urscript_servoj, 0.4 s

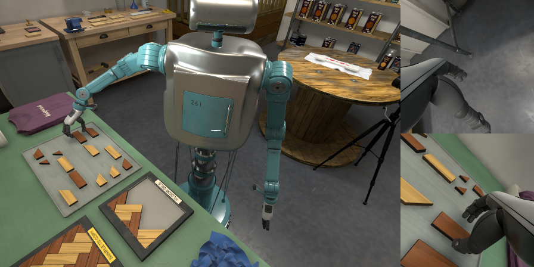R joints -54 40 44 72 99 -31 -43, 88 -697 845, 0 0 -100, 87 -50 0, 48, tips 15 15 124, 24 78 126, 7 78 125. L joints -15 14 0 54 1 -20 -1, 152 391 575, -34 24 -91, -94 -1 34, 96, tips 15 12 123, 21 -106 124, 4 -106 125. Torso joints 416. Base. Camera 835 100 1680, -74 -12 -66, -22 97 7
servoj([-0.9389, 0.6940, 0.7729, 1.2588, 1.7233, -0.5326, -0.7549]) # right
rq_move(128) # right
set_thumb([0.015, 0.015, 0.124]) # right
set_index([0.024, 0.078, 0.126]) # right
set_middle([0.007, 0.078, 0.125]) # right
servoj([-0.2586, 0.2445, -0.0004, 0.9491, 0.0090, -0.3409, -0.0096]) # left
rq_move(0) # left
set_thumb([0.015, 0.012, 0.123]) # left
set_index([0.021, -0.106, 0.124]) # left
set_middle([0.004, -0.106, 0.125]) # left
set_torso([0.416])
set_base([0.000, 0.000, 0.0000])

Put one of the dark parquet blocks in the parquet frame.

servoj([-0.8492, 0.6799, 0.7378, 1.1738, 1.7331, -0.5396, -0.8401]) # right
rq_move(127) # right
set_thumb([0.016, 0.016, 0.124]) # right
set_base([0.000, 0.000, -0.0001])
